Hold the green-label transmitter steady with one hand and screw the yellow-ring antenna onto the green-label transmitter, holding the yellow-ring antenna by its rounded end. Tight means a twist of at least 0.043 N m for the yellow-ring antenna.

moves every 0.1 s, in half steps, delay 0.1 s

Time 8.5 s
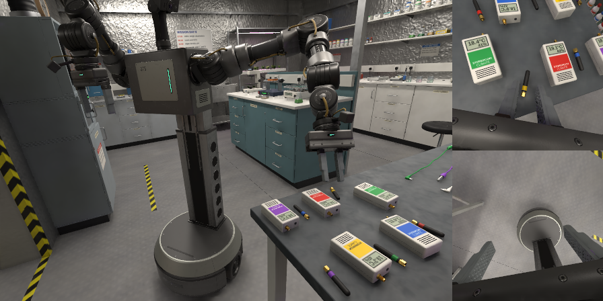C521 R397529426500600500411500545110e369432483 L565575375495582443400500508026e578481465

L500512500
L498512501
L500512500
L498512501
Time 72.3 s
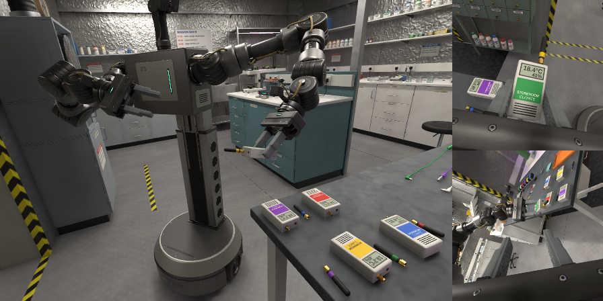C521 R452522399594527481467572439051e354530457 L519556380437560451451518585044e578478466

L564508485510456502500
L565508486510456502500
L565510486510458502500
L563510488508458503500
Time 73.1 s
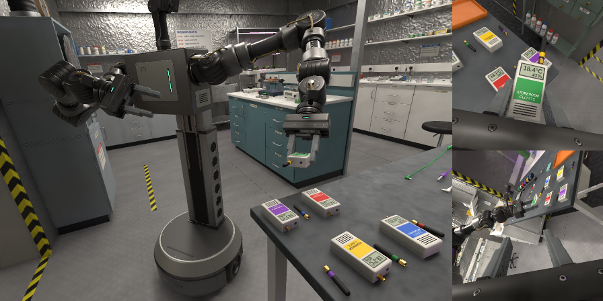C521 R452522399594527481467572439051e354530458 L544560374469566432412507547044e578476471

L565510489510456502500
L565510489510458502500
L565510489510458502500
L563512491511458504500
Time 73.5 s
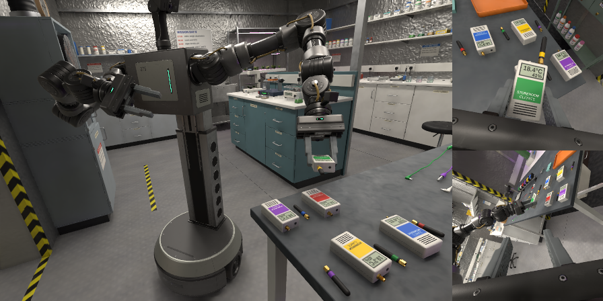C521 R452522399594527481467572439051e354530458 L557562372487570430402503520044e578476470

L564510492510458502500
L564510492510458502500
L564510492510456502500
L563510493510456502500
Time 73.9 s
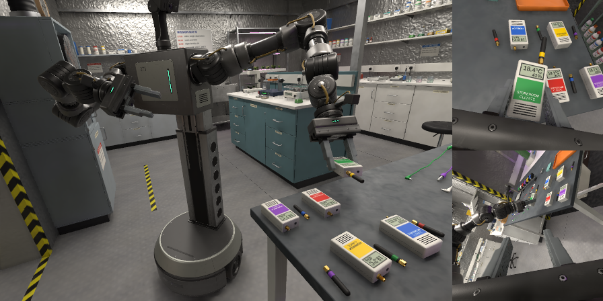C521 R452522399594527481467572439051e354530458 L570564370505575434400500493044e577477467

L563512493510458502500
L561514495510460502500
L553528494508464503500
L541540496507470502500
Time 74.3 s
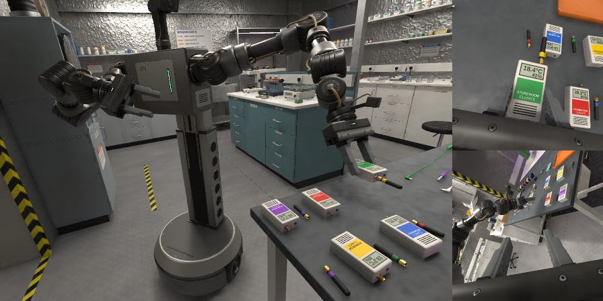C521 R452522399594527481467572439051e354530458 L582567369521579443406499465044e577479462

L527552498503480500500
L516556500502490499500
L507548502500496500500
L501534502
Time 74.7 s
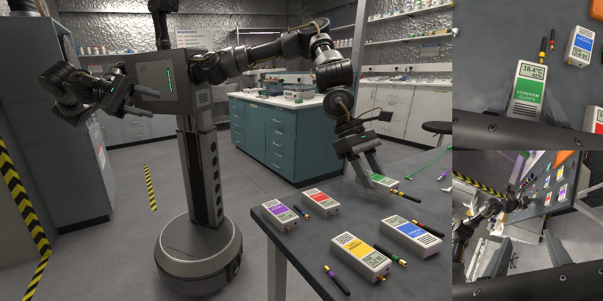C521 R452522399594527481467572439051e354530458 L588576368528581449413500451044e576485456

L498518501500500500500
L498510501
hold
hold
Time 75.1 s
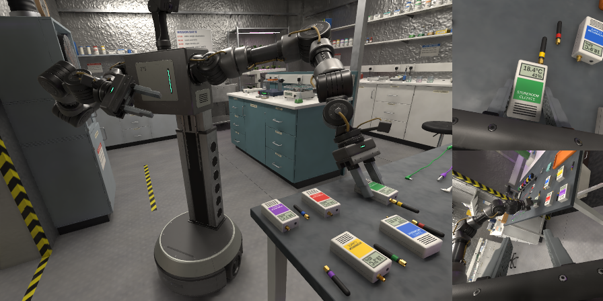C521 R452522399594527481467572439051e354530458 L588581368528581449413500451044e576488454

hold
L500498500500500500520
hold
hold
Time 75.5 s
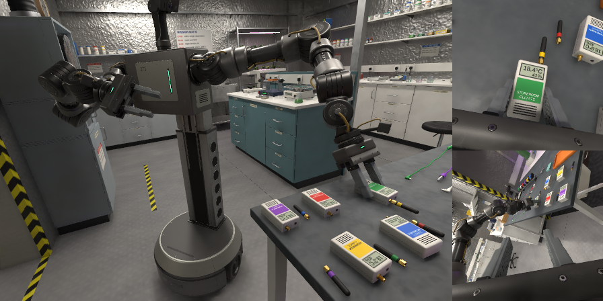C521 R452522399594527481467572439051e354530458 L588581368528581449413500451051e576488454

hold
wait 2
L498496501
L498486501
L497472503500500500503
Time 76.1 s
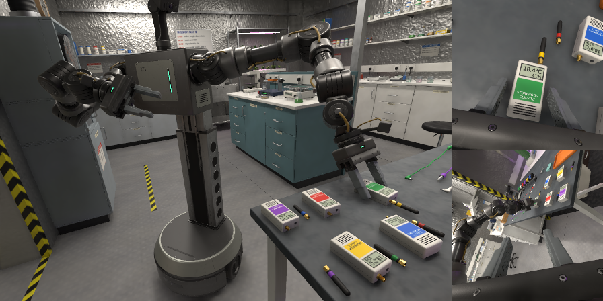C521 R452522399594527481467572439051e354530458 L588581368528581449413500451064e576488454

L495456510
L492440518500500500506
L485428526
L484426530500500500503
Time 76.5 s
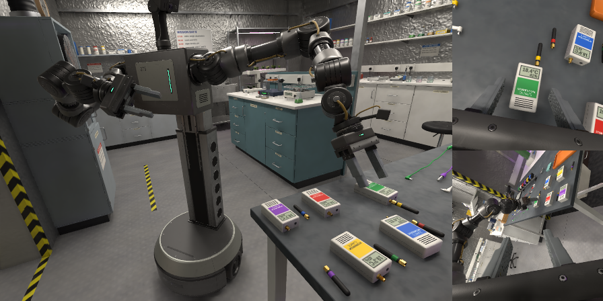C521 R452522399594527481467572439051e354530458 L587572370528581449413500451070e576483457

L482436531
L484450527
L487466519e502484524
L494482511
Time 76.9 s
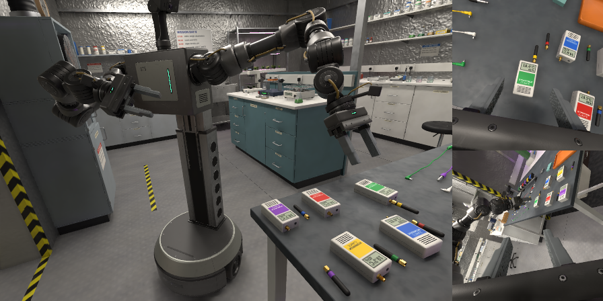C521 R452522399594527481467572439051e354530458 L584560376528581449413500451073e576476464

L498492504
hold
hold
R498500501
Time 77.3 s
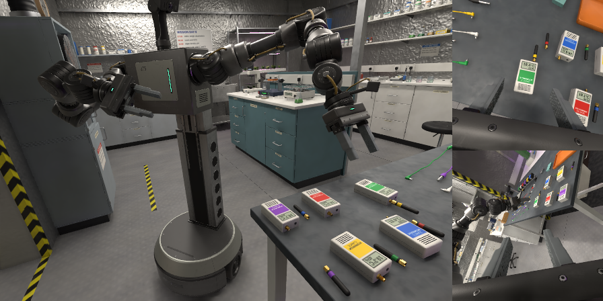C521 R452522399594527481467572439051e354530458 L584559377528581449413500451073e577475466

hold
hold
hold
hold
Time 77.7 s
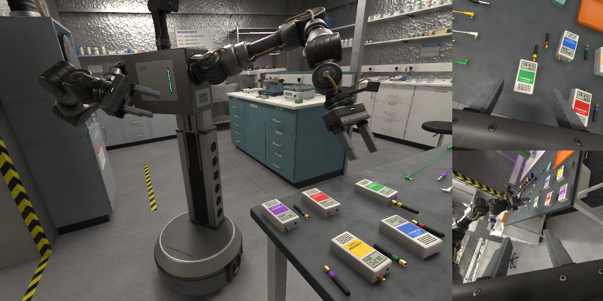C521 R452522399594527481467572439051e354530458 L584559377528581449413500451073e577475466

hold
hold
hold
hold
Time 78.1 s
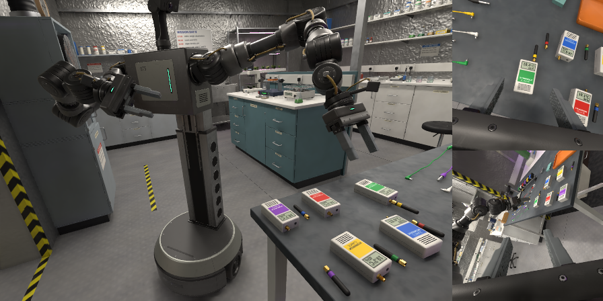C521 R452522399594527481467572439051e354530458 L584559377528581449413500451073e577475466

done
